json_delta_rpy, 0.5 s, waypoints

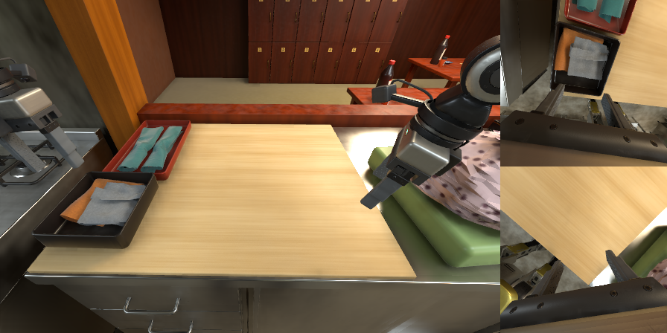R 391 -224 150, 14 20 -97, 80 -59 0, 80. L 421 351 179, 0 -13 -99, -3 -99 13, 70. Base. Head 0 40. Camera 125 0 416, 77 0 -64, 0 -100 0

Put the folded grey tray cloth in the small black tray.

{"right": {"position": {"x": 0.0, "y": 0.1, "z": 0.1}}, "left": {"position": {"x": -12.2, "y": -22.0, "z": 11.5}, "rotation": {"roll": 7.5, "pitch": -0.3, "yaw": 0.0}}, "base": {"forward": 0.2, "left": 0.0, "turn_left": 0.0}}
